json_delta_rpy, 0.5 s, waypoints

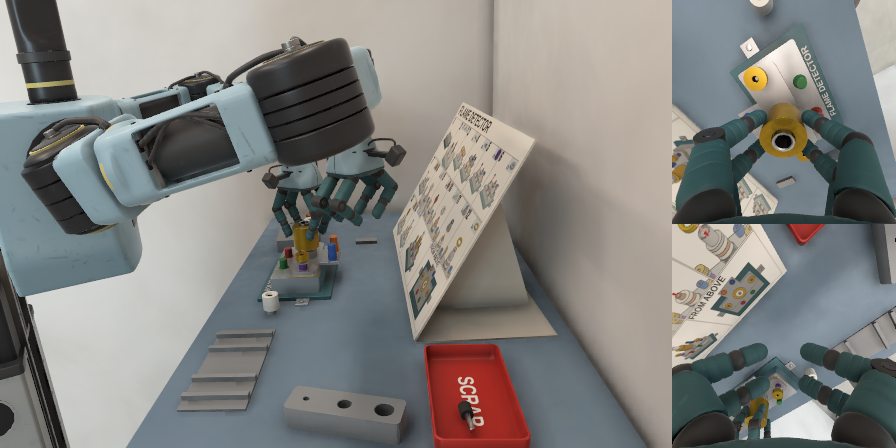R 430 -167 166, 0 0 -100, -94 -34 0, 27, tips 19 -22 110, 19 22 109, -19 22 109, -19 -22 109. L 422 45 104, 1 0 -100, -48 88 -1, 35, tips 19 26 131, 19 -26 131, -19 -26 131, -19 25 131. Base. Camera 82 -861 423, 39 87 -31, 90 -43 -8

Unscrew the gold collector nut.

{"right": {"position": {"x": 0.1, "y": -0.1, "z": -0.1}, "rotation": {"roll": -0.2, "pitch": 0.1, "yaw": -0.1}, "grip": 0.24, "thumb": {"thumb_x": 0.0, "thumb_y": 0.0, "thumb_z": 0.2}, "index": {"index_x": 0.0, "index_y": -0.2, "index_z": 0.4}, "middle": {"middle_x": 0.0, "middle_y": -0.3, "middle_z": -0.7}, "ring": {"ring_x": 0.0, "ring_y": 0.3, "ring_z": -0.7}}, "left": {"position": {"x": 0.0, "y": -0.4, "z": 0.3}, "rotation": {"roll": -0.1, "pitch": 0.1, "yaw": 52.2}, "grip": 0.12, "thumb": {"thumb_x": 0.0, "thumb_y": -23.1, "thumb_z": -8.3}, "index": {"index_x": 0.0, "index_y": 34.7, "index_z": -15.8}, "middle": {"middle_x": 0.0, "middle_y": 34.0, "middle_z": -14.7}, "ring": {"ring_x": 0.0, "ring_y": -35.2, "ring_z": -16.2}}, "base": {"forward": -0.1, "left": 0.1, "turn_left": 0.0}}
